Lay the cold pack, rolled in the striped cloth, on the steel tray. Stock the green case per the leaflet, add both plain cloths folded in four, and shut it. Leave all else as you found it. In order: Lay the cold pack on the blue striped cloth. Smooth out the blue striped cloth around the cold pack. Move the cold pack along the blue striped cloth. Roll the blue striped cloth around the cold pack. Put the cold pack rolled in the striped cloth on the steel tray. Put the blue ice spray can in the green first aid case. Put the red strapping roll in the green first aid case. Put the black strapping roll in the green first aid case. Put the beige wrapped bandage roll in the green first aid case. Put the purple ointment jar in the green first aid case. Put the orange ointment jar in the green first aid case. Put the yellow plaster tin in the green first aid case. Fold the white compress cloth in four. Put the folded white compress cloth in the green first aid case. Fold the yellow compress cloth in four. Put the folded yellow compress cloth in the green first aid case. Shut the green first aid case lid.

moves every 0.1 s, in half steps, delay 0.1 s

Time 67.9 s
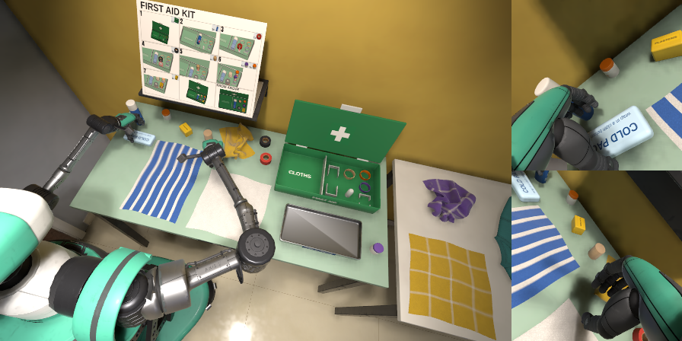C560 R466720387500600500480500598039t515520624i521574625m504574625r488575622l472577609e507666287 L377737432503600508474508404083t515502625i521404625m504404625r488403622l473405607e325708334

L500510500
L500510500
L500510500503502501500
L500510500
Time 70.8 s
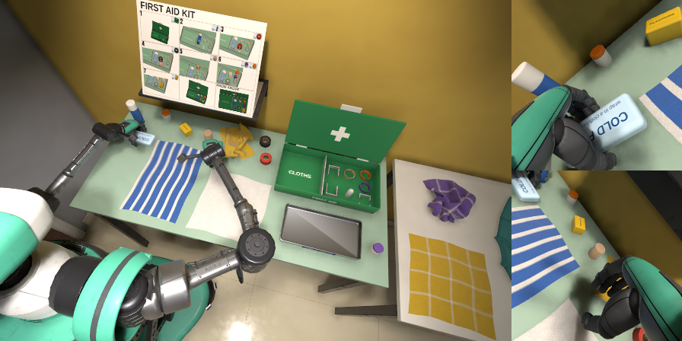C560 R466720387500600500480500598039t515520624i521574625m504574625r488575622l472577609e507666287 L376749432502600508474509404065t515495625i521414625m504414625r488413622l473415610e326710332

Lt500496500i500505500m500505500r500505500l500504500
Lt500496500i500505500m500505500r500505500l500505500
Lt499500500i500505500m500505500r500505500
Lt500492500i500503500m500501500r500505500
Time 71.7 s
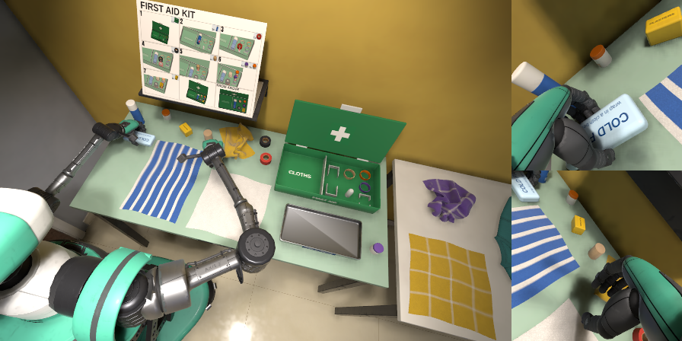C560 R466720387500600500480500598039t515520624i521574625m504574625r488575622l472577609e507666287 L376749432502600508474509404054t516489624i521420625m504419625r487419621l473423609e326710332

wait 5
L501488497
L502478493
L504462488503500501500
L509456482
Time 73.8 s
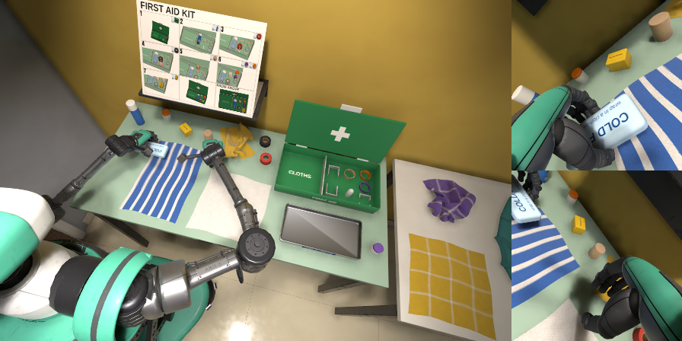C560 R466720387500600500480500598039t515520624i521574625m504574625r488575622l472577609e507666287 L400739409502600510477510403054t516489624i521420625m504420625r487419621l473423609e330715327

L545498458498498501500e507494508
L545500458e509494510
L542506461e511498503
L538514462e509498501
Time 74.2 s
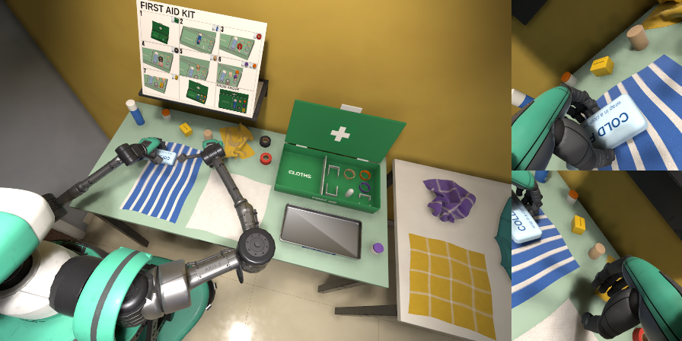C560 R466720387500600500480500598039t515520624i521574625m504574625r488575622l472577609e507666287 L409739400501600509478509403054t516489624i521420625m504420625r487419621l473423609e333714329

L536522463e505496503
L534524463e508502498
L527520472e510506492
L515512482
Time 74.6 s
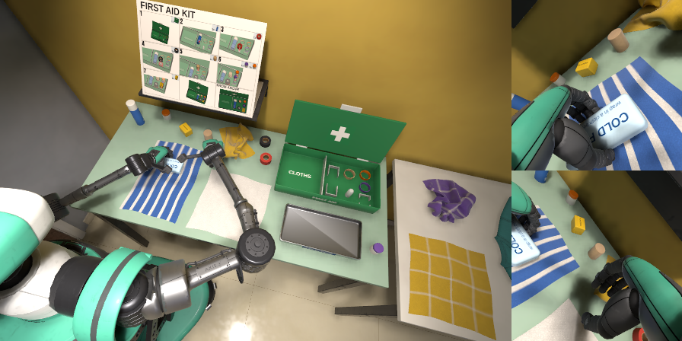C560 R466720387500600500480500598039t515520624i521574625m504574625r488575622l472577609e507666287 L417744392501600509478509403054t516489624i521420625m504420625r487419621l473423609e335714328

L506504492
hold
hold
L500498500
hold
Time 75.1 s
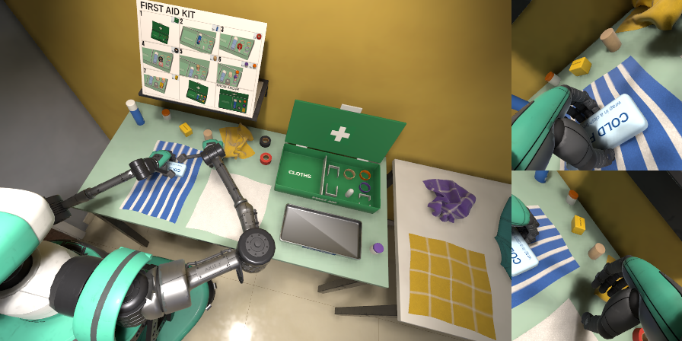C560 R466720387500600500480500598039t515520624i521574625m504574625r488575622l472577609e507666287 L418746391501600509478509403054t516489624i521420625m504420625r487419621l473423609e335714328

L500500500
hold
L499504498
L500506500t498473495r501504500
L500506500
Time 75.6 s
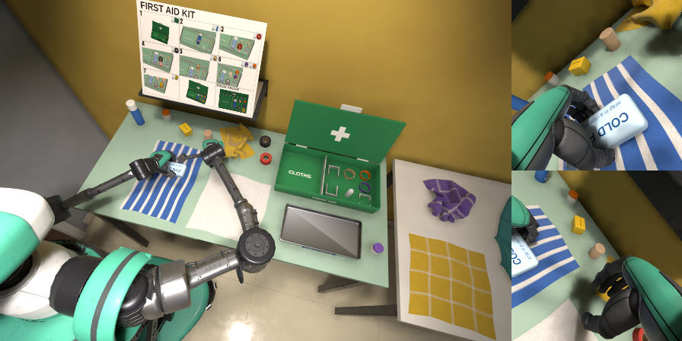C560 R466720387500600500480500598039t515520624i521574625m504574625r488575622l472577609e507666287 L418746391501600509478509403054t516489624i521420625m504420625r487419621l473423609e335715328

L500506500501500497500
L499506498
L497506499
L500504500
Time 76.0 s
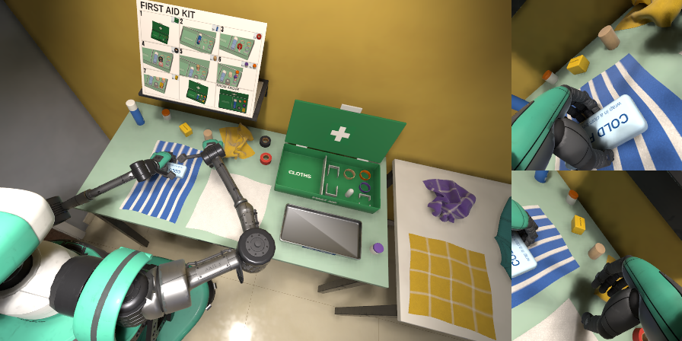C560 R466720387500600500480500598039t515520624i521574625m504574625r488575622l472577609e507666287 L418748391502600509478509403054t514489624i521420625m504419625r488419622l473423609e335715327

L500502500
L500498500t501472496i499515498
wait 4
Lt502472495l499500500
L500500500t502477497i500512499m500507499r500503500
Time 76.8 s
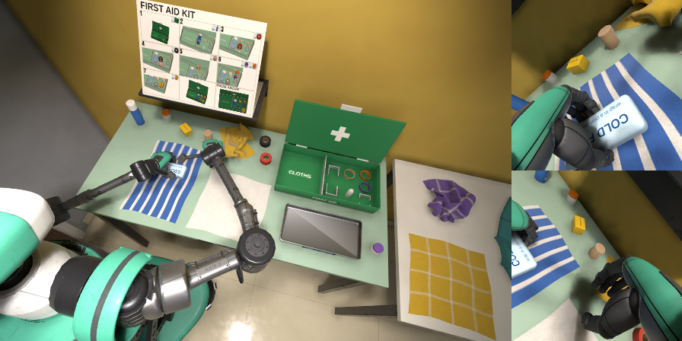C560 R466720387500600500480500598039t515520624i521574625m504574625r488575622l472577609e507666287 L418748391502600509478509403054t514490625i521420625m504420625r488419622l473423609e335715327

Lt500491500i500504500m500503500r500501500
Lt499500500i500499500m500499500r500499500l501499500
Lt499501500i500499500m500499500r500499500l501498500
Lt500501500i500498500m500498500r500498500l501497500
Lt500502500i500498500m500498500r500497500l500497500
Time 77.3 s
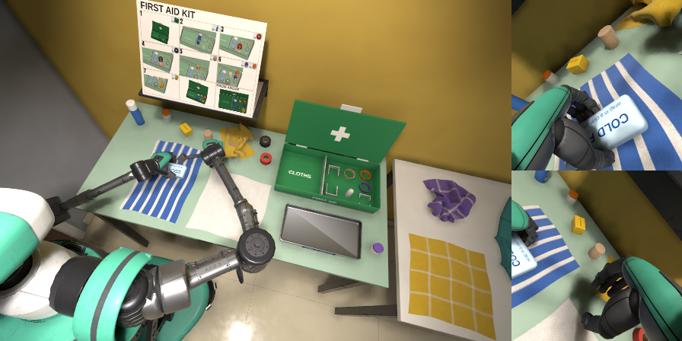C560 R466720387500600500480500598039t515520624i521574625m504574625r488575622l472577609e507666287 L418749391502600509478509403059t514492625i521418626m504418626r488417622l473422609e335715327

Lt500504500i500494500m500495500r500495500l500494500
Lt500506500i500493500m500493500r500493500l500488499
Lt500503500
Ll500494499
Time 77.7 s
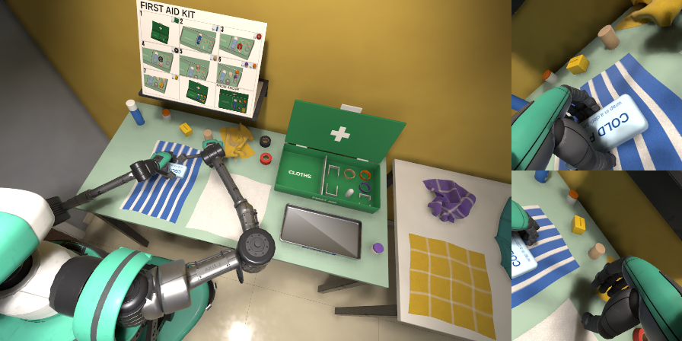C560 R466720387500600500480500598039t515520624i521574625m504574625r488575622l472577609e507666287 L418749391502600509478509403070t514497625i521411626m504411626r488411622l473410609e335715327

hold
L500496500t501500500
L498490501t501500500
L498478501
L497470503498498501500
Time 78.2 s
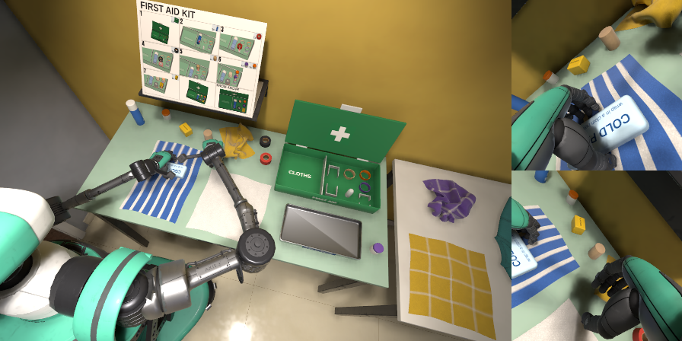C560 R466720387500600500480500598039t515520624i521574625m504574625r488575622l472577609e507666287 L418746391502600509478510403071t515497625i521411626m504410626r488410622l473409608e335715327

L497466505
L499466503
L498474501
L498484501
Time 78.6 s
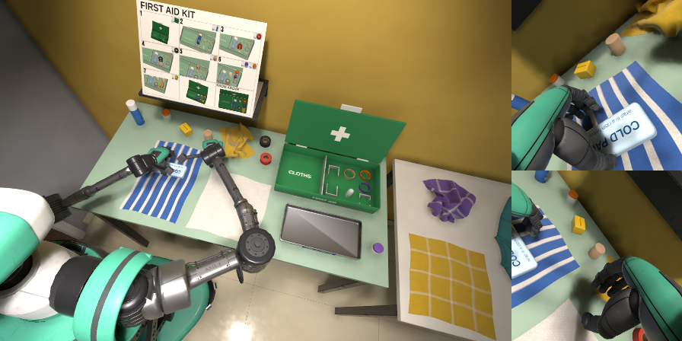C560 R466720387500600500480500598039t515520624i521574625m504574625r488575622l472577609e507666287 L418740392502600508479509403071t515497625i521411626m504410626r488410622l473409608e336714329

hold
L501496502
hold
hold
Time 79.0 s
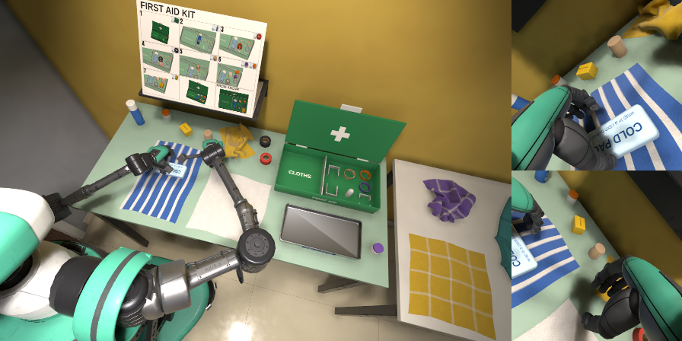C560 R466720387500600500480500598039t515520624i521574625m504574625r488575622l472577609e507666287 L418739392502600508479509403071t515497625i521411626m504410626r488410622l473409608e336713329

R496502506t500502500i500499500m500499500r500497500l500498500 L495498504500502500500t500499500i500501500m500502500r500502500l499505501
R489506512500502500500t500503500m500500501l500497500 L489498510498506501500t500493500i500506500m500508500r500507500l499511501
R480514521500504500500t501513498i500495500m500498500l500497500 L480496523496510501500t500489500i500511500m500512500r500512500l500514501
R472522530500504500500t500501500i500500501m500501500r500499500 L473494532496512501500t500489500i500511500m500512500r500512500l500512500
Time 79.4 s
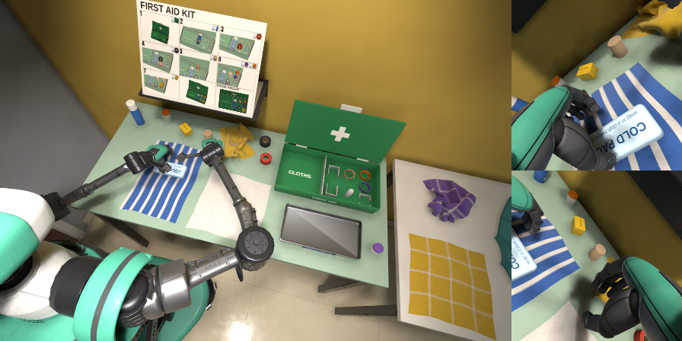C560 R464721390500600500482500598034t516524624i521572625m504573625r488572622l472574609e506667290 L416738394502600507475507404059t515491625i521416626m504417626r488416622l472419609e334713330

R469528535500504500500t500509498i500495499m500496499 L470494537496514501500t500490500i500511500m500512500r500512500l500504500
R469528535500504500500t499495501i500499500m500498500 L471494539496514501500t500490500i500505500m500506500r500505500l500503500
R473528534502506499500i500499500 L475494538494516502500t500497500i500506500m500504500r500505500
R475528533502506499500i500502501 L476496537494516502500t500497500
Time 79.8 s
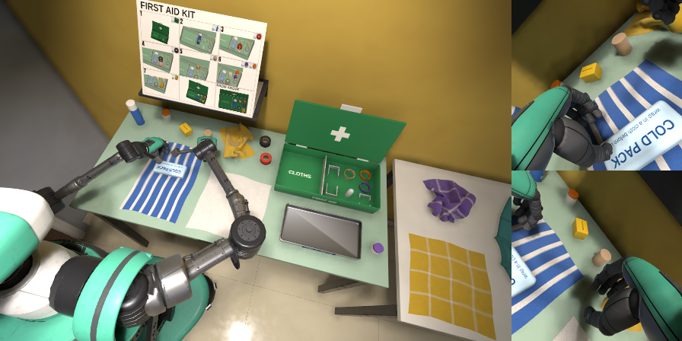C560 R459726396500600499484501599028t515527624i521570625m504571625r488572622l472574609e502669296 L410737401501600504466504406038t515480625i521426626m504428626r488426622l473425609e331710333

R475530532500504500500 L481498538496514501500t500498499i500503499m500502499
R475532532500504500500 L481500538496514501500t500491498i500505499m500503499
R476534531502504499500 L481502538498514501500t500498500i501500500m500501500
R478534530502504499500 L483504537498512501500i500499500m500499500
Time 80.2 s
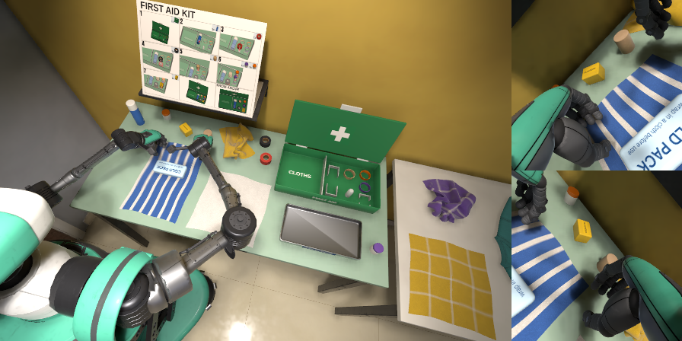C560 R453733403500600499488501599033t515523624i521571626m504571625r488572622l472574609e496673303 L406737409500600500455500411029t515475624i521431625m504430625r488429622l473426609e329707336

R480536530 L485514539498510501500
R482538529 L490524539500510500500i500499500m500499500
R482540527 L492534539502510499500
R483538526e468510525 L492536539502508499500
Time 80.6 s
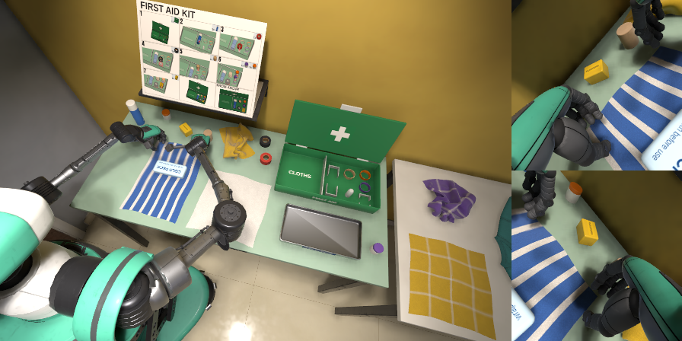C560 R449742410500600499489501599033t515523624i521571626m504571625r488572622l472574609e487678311 L403742419500600500447500415033t515477625i521429625m504429625r488429622l473426609e330703340

R487530519 L492532528500506500500
R494516513 L497520518500504500500
R499508504 L500508506
hold
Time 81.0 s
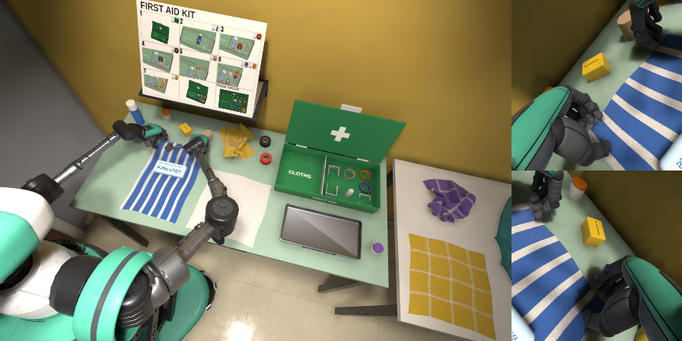C560 R447747413500600500489500599033t515523624i521571626m504571625r488572622l472574609e484679313 L402747423500600499445499417033t515477625i521429625m504429625r488429622l473426609e332702341

hold
hold
L498500501
R500502500 L500504500502500499500
R499506498503500501500 L499506498
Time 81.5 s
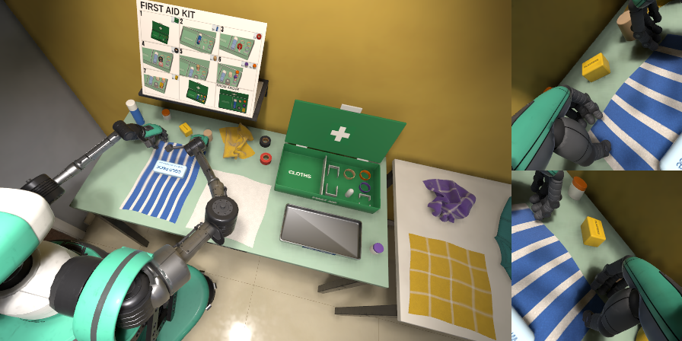C560 R447747413500600500489500599033t515523624i521571626m504571625r488572622l472574609e484679314 L402747423500600500445500417033t515477625i521429625m504429625r488429622l473426609e332702341

R497512497504500501500 L498510494503500497500
R499514496504500501500 L498512492
R499512498504500501500 L498512492503500497500
R499510498 L499510496
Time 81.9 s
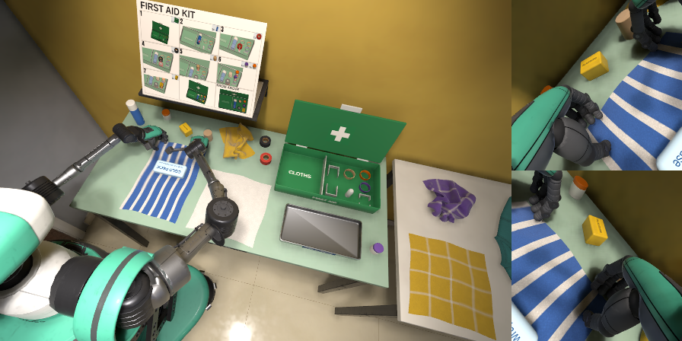C560 R447749413499600503489497599033t515523624i521571626m504571625r488572622l472574609e484681312 L402750422502600502445502417033t515477624i521429625m504429625r488429622l473426609e330704339

L499512498
L500510500500500500500
R500508500 Lt501502500
Rt501498501
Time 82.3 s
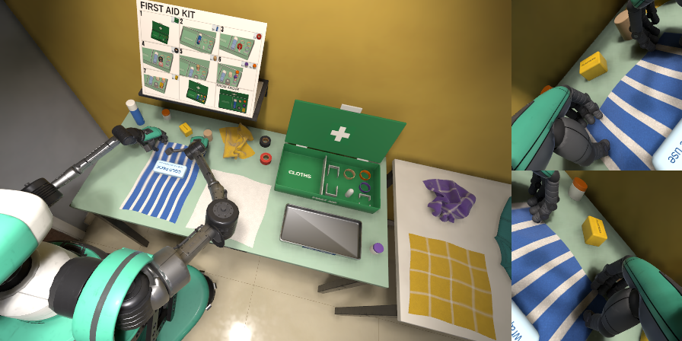C560 R447749413499600503489497599032t514524624i521571626m504571625r488572622l472574609e484681312 L402750422502600503445504417032t514476624i521429625m504429625r488429622l473426609e330705339

Lt501503500
L500508500
Rt502498500 Lt502503501
R500506500
Rt502497500
R500506500 Lt502503501
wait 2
R499506498t500503501i500494500m500496501r500495500l500495500 L497508499t501497500i500504500m500505500r500506500l500504500
R499506496m500496500 L497508497t501496500
R500506494t500504500i500494500m500495500r500495500l500495500 L496508495i500505500m500505500r500506500l500504500
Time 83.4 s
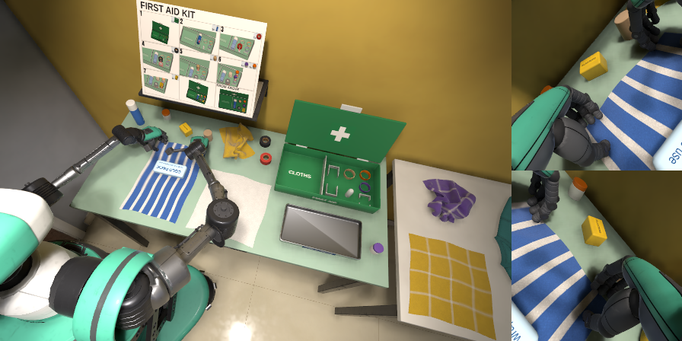C560 R447749413499600504489496599030t515524624i521568626m504569626r488569622l472571609e484681312 L402750422502600503445504417029t515475624i521431625m504431625r488432622l473428609e329705338

R500506494t501505500i500493500m500494500r500495500l500495500 L497508497t501497500i500505500m500505500r500506500l500505500
R503506495t501505500i500494500m500495500r500495500l500495500 L497506497t501497500m500505500r500506500l500505500
R503506495i500493500m500495500r500495500l500495500 L496506495i500505500m500505500r500506500l500505500
R501506496t501504500i500493500m500494500r500495500l500495500 L496506495t500497501i500505500m500505500r500506500l500506500
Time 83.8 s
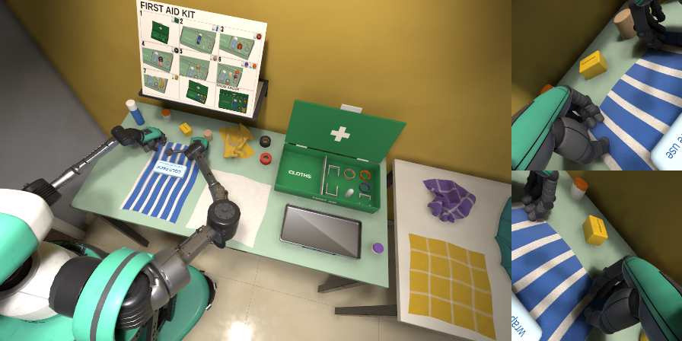C560 R447749412499600504489496599017t515529624i521561626m504562625r488563622l472565609e485681311 L401750421502600503445504417019t515471624i521436625m504437625r488439622l473434609e328705338

R500506494t500505500i500493500m500495500r500495500l500495500 L496506495t500498501i500505500m500505500r500506500l500506500
R500506494t500505500i500493499m500494500r500495500l500495500 Lt500498501i500505500m500505500r500506500l500506500
R501506496t500505500i500493499m500494500r500494500l501494500 L497506497t500496500i500505500m500505500r500506499l500506500
R501506496t500505500i500494499m500494500r500494500l501494500 L496508495t500496500i500505500m500505500r500506499l500506500
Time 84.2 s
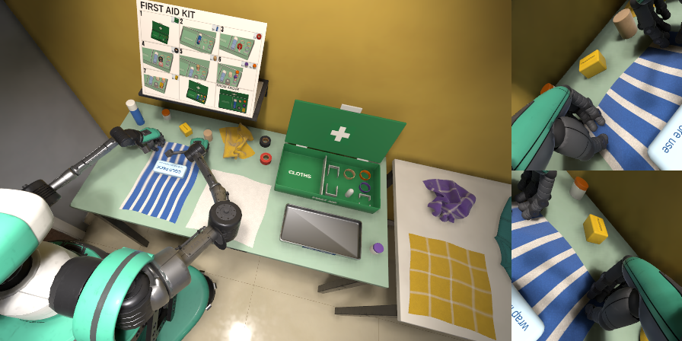C560 R447749410499600504489496599005t515534625i521552626m504556626r488557622l472559609e486681310 L400750420502600503445504417009t515467624i521442625m504443625r488446622l473441610e327706337

R503506495t500505500i500495499m500494500r500494500l500494500 L496508495t501495500i500505500m500505500r500506500l500506500
R503508495t501506500m500494500r500494500l500495500 L497506497t501496500i500505500m500505500l500506500
R501508497t501506500r500495500l500495500 L497506499t501496500i500506499m500506499l500506500
Rt501507499 L498508501t500496500i500506499m500505500
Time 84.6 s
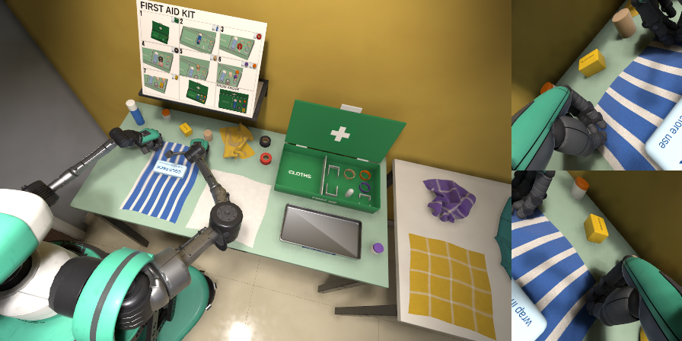C560 R447749410499600504489496599000t514538625i521548625m504549626r487550622l472552609e487681310 L400750419502600503445504417000t515461624i521448626m504450626r488453622l472448610e326706337

Rt501508499m500498499 Lt500496500
Lt500495500
Rt502514495i499492497m500496498 Lt500494500
Rt503526489i498486494m501493496 Lt500493499
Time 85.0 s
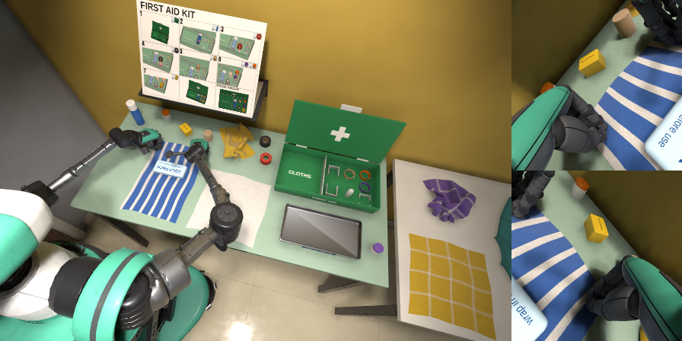C560 R447749409499600504489496599000t514540626i521549625m504548626r488547622l472549609e487681310 L400750419503600503445504417000t515460625i522450625m504453626r488453622l473451610e326706337

Rt505534483i497481491m501490495 Lt501492497i499504498m500502498
Rm501491495 Lt502480492i498510496m501505497
Rt505531484 Lt504470485i497516493m501508495
Lt504468484i498519492m501509495
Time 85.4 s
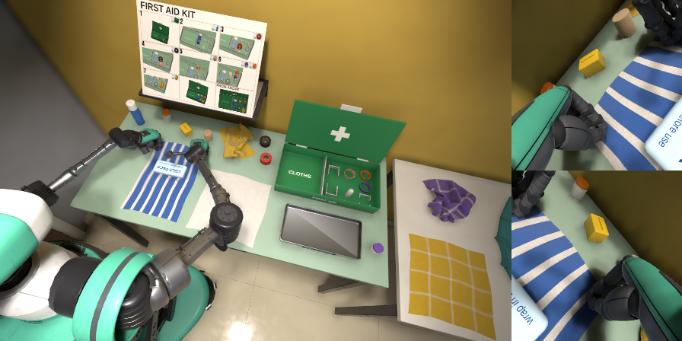C560 R447749409499600504489496599000t515543624i522549625m506546625r488547622l472549609e487681310 L400750419502600503445504417000t514457624i521449626m504453625r488453622l473452610e326706337

hold
Lt504474486i495517492
hold
hold
hold
